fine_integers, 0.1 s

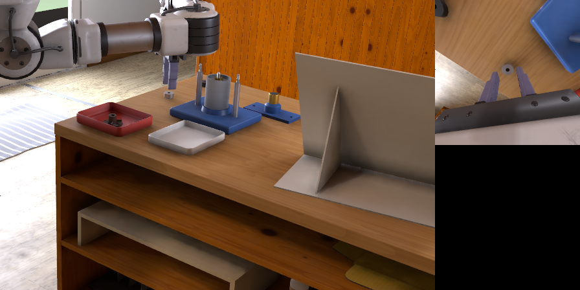R 703 319 44, -1 0 -100, -12 -99 0, 35. Base. Camera -37 -1320 608, 44 81 -38, 89 -45 7
70272,31904,4374,31357,-1852,-121,3473,0,0,0

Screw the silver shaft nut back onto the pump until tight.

70274,31907,3970,31356,-1894,-115,3473,1,-24,0
